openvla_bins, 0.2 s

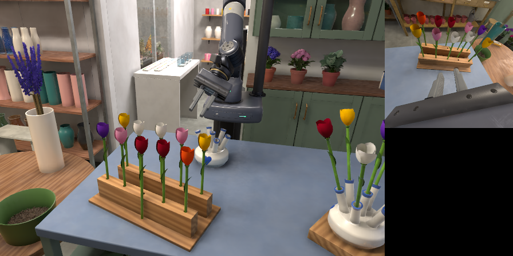R 16 -55 816, -50 83 -26, -86 -49 10, 26. Base. Camera 516, 2 -91 -41

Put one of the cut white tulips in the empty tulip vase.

120 150 114 103 169 110 61 128 128 128
